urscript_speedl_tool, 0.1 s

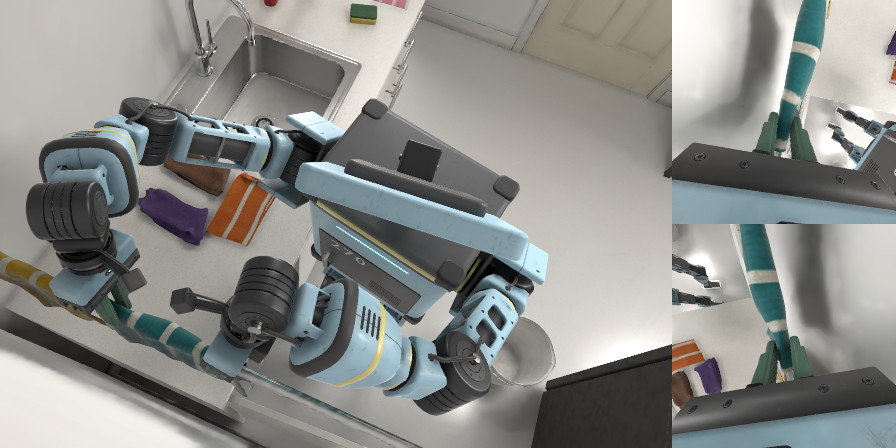R -276 740 197, 2 94 -33, -37 -30 -88, 19. L -113 741 128, -34 92 -18, 37 31 88, 18. Base. Camera 2173, 7 90 43, 100 -7 0

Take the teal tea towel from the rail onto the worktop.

speedl(in_tool([0.002, 0.000, -0.013, -0.01, -0.03, -0.01]), a=5) # right
rq_move(220) # right
speedl(in_tool([0.006, 0.001, -0.010, -0.03, 0.00, 0.03]), a=5) # left
rq_move(221) # left
set_base([0.000, 0.000, 0.00])
